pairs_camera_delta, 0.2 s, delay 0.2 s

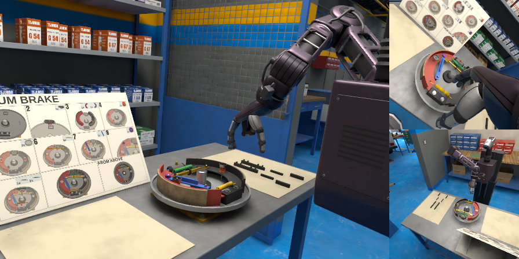R 125 41 735, 2 99 12, -73 -7 67, 70, tips 12 -2 104, 20 81 105, 5 81 105, -8 34 55, -18 33 50. Base. Camera 378, 8 -97 -22

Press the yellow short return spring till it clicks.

done
